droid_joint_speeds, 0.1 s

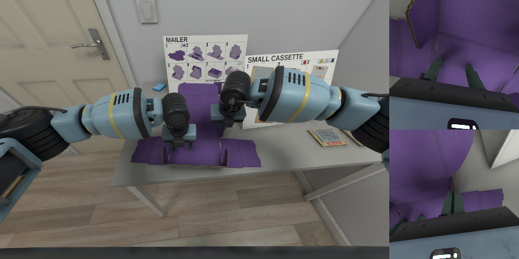R joints 121 28 -92 96 -105 83 -111, 577 -114 61, 25 -2 -97, -1 -100 2, 3. L joints 114 21 -90 98 76 -87 78, 512 48 16, 11 -1 -99, 0 -100 1, 56. Torso joints 331. Base. Camera 216 -1 449, 67 0 -74, 0 -100 0

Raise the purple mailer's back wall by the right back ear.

[-0.06, 0.22, -0.17, 0.79, -0.79, -0.10, 0.69, 0.97, 0.00, 0.00, 0.00, -0.01, 0.00, 0.00, -0.01, 0.49, 0.000, 0.000, 0.000, 0.00]
